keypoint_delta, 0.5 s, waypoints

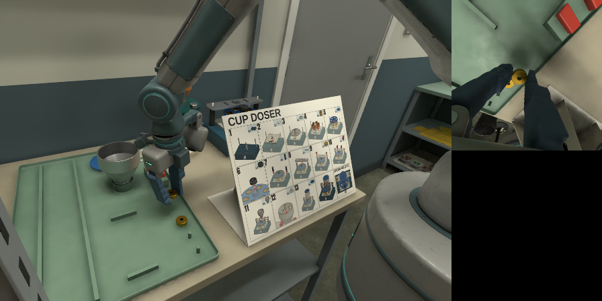R -92 418 500, 6 99 9, 56 -11 82, 27. Base. Camera 483, 4 50 86, 100 -8 0

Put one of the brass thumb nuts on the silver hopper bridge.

R501434504515497522486503479 B500500500
